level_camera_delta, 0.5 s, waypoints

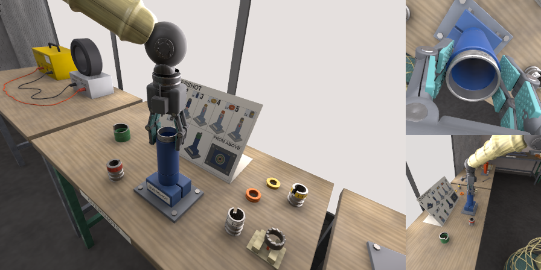R -71 306 460, 0 100 0, 96 0 -28, 60. Camera 520, 4 53 85, 100 -7 0

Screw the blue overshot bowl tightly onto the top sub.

R499501501500499501515
